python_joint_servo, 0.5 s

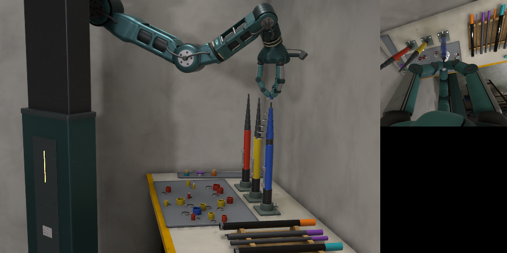R joints 73 58 68 41 -108 125, 310 -516 394, 0 0 -100, -100 -3 0, 3, tips 0 -9 151, 9 5 150, -9 5 151. Torso joints 734. Base. Camera -1062 -1232 548, 79 59 -17, 61 -80 1
arm.servo_j([1.273, 1.019, 1.180, 0.713, -1.890, 2.180])
arm.gripper.move(0.003)
arm.move_thumb(0.000, -0.009, 0.151)
arm.move_index(0.009, 0.005, 0.150)
arm.move_middle(-0.009, 0.005, 0.151)
torso.move(0.734)
base.move(0.000, 0.000, 0.000)

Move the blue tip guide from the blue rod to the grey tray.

arm.servo_j([1.272, 1.033, 1.193, 0.717, -1.908, 2.202])
arm.gripper.move(0.019)
arm.move_thumb(0.000, 0.012, 0.137)
arm.move_index(-0.018, -0.010, 0.129)
arm.move_middle(0.018, -0.011, 0.129)
base.move(0.000, 0.000, -0.001)
